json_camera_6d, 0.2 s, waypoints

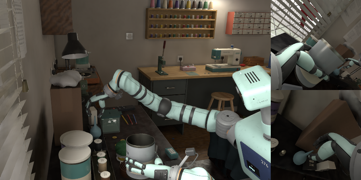R -179 110 1073, -15 94 29, -99 -15 -3, 29, tips 13 19 104, 18 60 105, 3 60 105. L 18 218 790, -46 -27 85, 89 -11 44, 81, tips 12 12 102, 17 -88 104, 3 -86 106. Camera 539, 2 -96 -29
{"right": {"position": [-0.179, 0.110, 1.073], "rotation": [-0.018, 0.293, -0.956, -0.988, -0.151, -0.028], "gripper": 0.029, "thumb": [0.013, 0.019, 0.104], "index": [0.018, 0.060, 0.105], "middle": [0.003, 0.060, 0.105]}, "left": {"position": [0.018, 0.218, 0.790], "rotation": [0.027, -0.957, -0.288, 0.890, -0.108, 0.443], "gripper": 0.081, "thumb": [0.012, 0.012, 0.102], "index": [0.017, -0.088, 0.104], "middle": [0.003, -0.086, 0.106]}}

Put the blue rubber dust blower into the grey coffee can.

{"right": {"position": [-0.180, 0.130, 1.079], "rotation": [-0.017, 0.293, -0.956, -0.988, -0.153, -0.029], "gripper": 0.029, "thumb": [0.013, 0.019, 0.104], "index": [0.018, 0.060, 0.105], "middle": [0.003, 0.060, 0.105]}, "left": {"position": [0.018, 0.217, 0.790], "rotation": [0.028, -0.957, -0.289, 0.890, -0.107, 0.443], "gripper": 0.071, "thumb": [0.012, -0.018, 0.106], "index": [0.016, -0.064, 0.108], "middle": [0.004, -0.068, 0.105]}}
